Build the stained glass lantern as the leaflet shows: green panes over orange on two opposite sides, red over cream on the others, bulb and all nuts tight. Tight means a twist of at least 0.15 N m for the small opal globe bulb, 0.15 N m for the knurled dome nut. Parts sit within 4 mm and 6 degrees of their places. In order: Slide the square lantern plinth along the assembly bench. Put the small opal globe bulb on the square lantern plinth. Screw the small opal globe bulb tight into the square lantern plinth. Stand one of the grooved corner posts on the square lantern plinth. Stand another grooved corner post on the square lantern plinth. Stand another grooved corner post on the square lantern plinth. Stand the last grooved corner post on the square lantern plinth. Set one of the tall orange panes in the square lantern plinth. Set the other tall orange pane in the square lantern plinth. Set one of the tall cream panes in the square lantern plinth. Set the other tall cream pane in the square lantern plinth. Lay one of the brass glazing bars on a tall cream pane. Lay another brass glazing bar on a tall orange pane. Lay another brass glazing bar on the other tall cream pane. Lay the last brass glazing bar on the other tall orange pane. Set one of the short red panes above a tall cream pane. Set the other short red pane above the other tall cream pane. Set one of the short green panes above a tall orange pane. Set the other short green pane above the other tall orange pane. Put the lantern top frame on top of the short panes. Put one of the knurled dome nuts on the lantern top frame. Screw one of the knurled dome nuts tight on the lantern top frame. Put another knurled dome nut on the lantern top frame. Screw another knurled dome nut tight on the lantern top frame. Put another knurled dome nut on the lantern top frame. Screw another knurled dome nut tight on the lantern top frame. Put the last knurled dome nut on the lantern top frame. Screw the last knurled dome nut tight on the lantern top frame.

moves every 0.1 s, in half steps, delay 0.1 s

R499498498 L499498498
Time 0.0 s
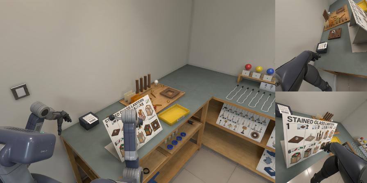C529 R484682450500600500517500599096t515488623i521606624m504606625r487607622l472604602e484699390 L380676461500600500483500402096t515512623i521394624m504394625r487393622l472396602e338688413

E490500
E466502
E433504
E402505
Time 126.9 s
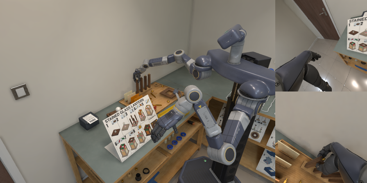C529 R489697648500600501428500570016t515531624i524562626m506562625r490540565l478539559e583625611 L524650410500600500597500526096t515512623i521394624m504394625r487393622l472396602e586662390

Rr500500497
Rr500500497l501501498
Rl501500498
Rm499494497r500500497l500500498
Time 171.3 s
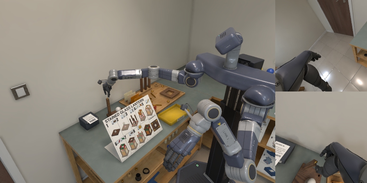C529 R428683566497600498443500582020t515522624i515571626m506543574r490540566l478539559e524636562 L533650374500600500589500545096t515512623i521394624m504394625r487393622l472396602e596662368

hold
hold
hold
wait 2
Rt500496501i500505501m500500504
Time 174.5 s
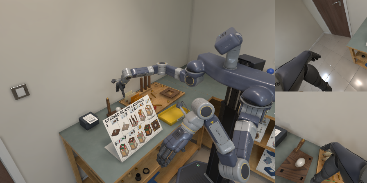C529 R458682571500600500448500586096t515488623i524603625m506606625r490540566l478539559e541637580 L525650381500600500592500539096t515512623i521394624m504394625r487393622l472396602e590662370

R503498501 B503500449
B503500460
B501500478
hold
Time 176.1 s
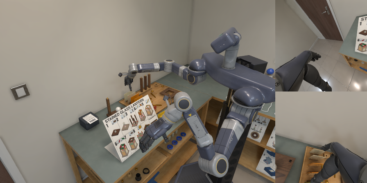C529 R471683593500600500461500592096t515488623i524603625m506606625r490540566l478539559e557637592 L511650396500600500597500526096t515512623i521394624m504394625r487393622l472396602e572662377

R522492543500492500500t500517501i500489500m500488500
R535490568500488500500t500516501m500488500
R545488586500486500500t500513500i500493499m500488500e563500524
R551488601501484502500t500514500i500492499m500488500e570498524
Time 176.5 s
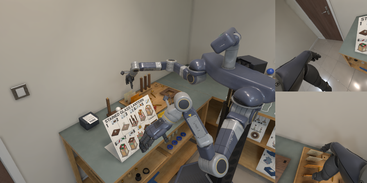C529 R475681602501600500456500590077t515502624i523592626m506596625r490540566l478539559e564637595 L511650396500600500597500526096t515512623i521394624m504394625r487393622l472396602e572662377

R554488609499480503500t500514500i500489500m500488500e572500520
R555490611498480501500t500514500i500489500m500488500e564504514
R553490612500480500500t500509500i500488500m500488500e552506508
R553494612501480502500t500502500i500489500m500488500e542508505
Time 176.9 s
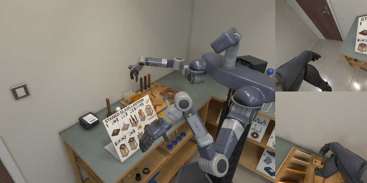C529 R485679626500600499444501583049t515518624i523582626m506582625r490540566l478539559e579637600 L511650396500600500597500526096t515512623i521394624m504394625r487393622l472396602e572662377

R554498609501482502500t500501500i500495500m500495500e528510502
R550506597503484501500t500498500e516508501
R541512581503486501500t500504499i500498499m500499499r500500499l501500499
R529516556501490502500t500502500i500497500m500498500r501500500l501500500
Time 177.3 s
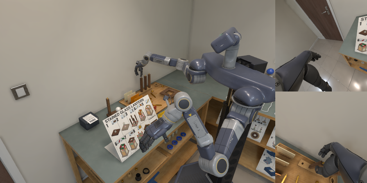C529 R496680650500600499433500574036t515521624i523573626m506573625r490540566l478539559e586639601 L511650396500600500597500526096t515512623i521394624m504394625r487393622l472396602e572662377

R518520529500494500500t500502500i500498500m500498500
R510512510t501506499i500497499m500496499r500501498l500500498
R504502502t500501500i500499500m500499500r499500500l500500501
Rt500499500i500501500
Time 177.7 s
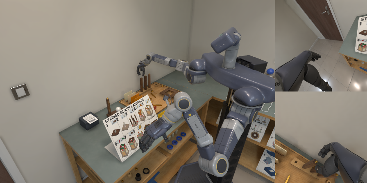C529 R500684659500600499429501570030t515524624i523570625m506570625r491540566l479539559e586641601 L511650396500600500597500526096t515512623i521394624m504394625r487393622l472396602e572662377

Ri500501501r500500501
hold
hold
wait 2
R502514496501498502500
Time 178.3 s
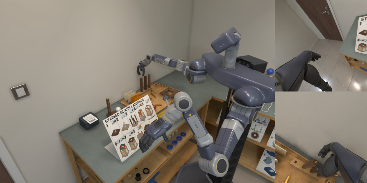C529 R500684659500600500429500571031t515524624i523570626m506570625r490540566l479539560e586641601 L511650396500600500597500526096t515512623i521394624m504394625r487393622l472396602e572662377

R501532497503498501500
R502544499
R502546499t500503500i500495500m500496500
R503540498t500511500i500489500m500489500
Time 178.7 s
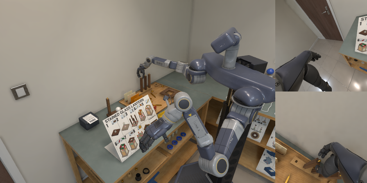C529 R499690659500600501428499570031t515524624i523570626m506570625r490540566l479539560e586645600 L511650396500600500597500526096t515512623i521394624m504394625r487393622l472396602e572662377

R503526498t500503500i500498500m500498500l500500499
R503512498i500497499m500498500l500499500
Rt500500499i500497499m500498499
Rt500507499i500493499m500494499r500500499l500500499
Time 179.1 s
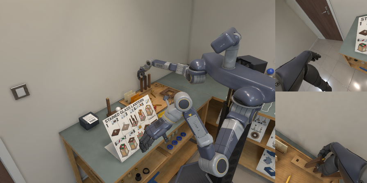C529 R500697659500600501428499570021t515528624i523564625m506565625r490540566l478539560e586649599 L511650396500600500597500526096t515512623i521394624m504394625r487393622l472396602e572662377

Rt501513497i499492498m500493498r500500497l501500497
Rt501514497i499493498m500494498
Ri499493498r500500497l501501497
Rm499494498r500500497
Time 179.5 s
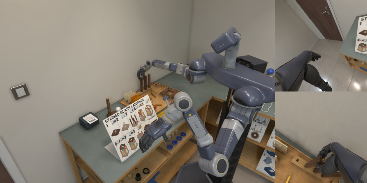C529 R499697659500600501429499570015t515530624i524561625m507561625r490540563l479539557e586649599 L511650396500600500597500526096t515512623i521394624m504394625r487393622l472396602e572662377

Ri499492498l501501498
Rr500500497l500500498
hold
R502494499r500501497l500500498
R502478499e498484504
